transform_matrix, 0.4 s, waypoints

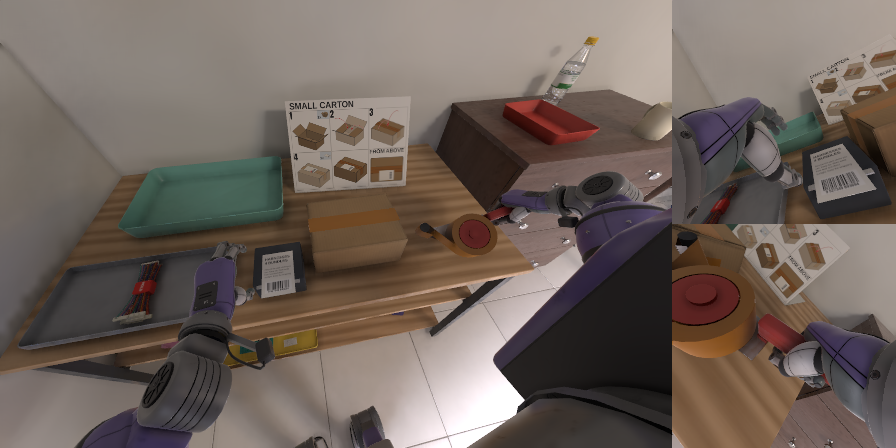R 352 -614 78, 3 -3 -100, 99 15 3, 0, tips 41 67 105, 19 37 83, 4 33 70, -9 30 66. L 417 63 154, 57 -21 -80, -81 2 -58, 72, tips 15 -3 125, 24 -91 125, 6 -91 125, -10 -40 66. Base. Head -22 50. Camera 143 -29 566, 60 -24 -77, -37 -93 0
right matrix: -0.144 0.989 0.031 0.352 0.989 0.145 -0.029 -0.614 -0.033 0.026 -0.999 0.078; gripper: 0.000; thumb: 0.041 0.067 0.105; index: 0.019 0.037 0.083; middle: 0.004 0.033 0.070; ring: -0.009 0.030 0.066
left matrix: -0.138 -0.811 0.568 0.417 -0.977 0.018 -0.211 0.063 0.162 -0.584 -0.795 0.154; gripper: 0.072; thumb: 0.015 -0.003 0.125; index: 0.024 -0.091 0.125; middle: 0.006 -0.091 0.125; ring: -0.010 -0.040 0.066
base: 0.000 0.000 0.000
head: -0.384 0.873

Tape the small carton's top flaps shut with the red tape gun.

right matrix: -0.275 0.910 0.311 0.411 0.906 0.353 -0.231 -0.628 -0.321 0.219 -0.922 0.128; thumb: 0.041 0.070 0.103; index: 0.019 0.034 0.081; middle: 0.004 0.034 0.069; ring: -0.009 0.030 0.065
left matrix: -0.267 -0.823 0.502 0.415 -0.913 0.049 -0.406 -0.022 0.309 -0.566 -0.764 0.144; middle: 0.006 -0.090 0.125
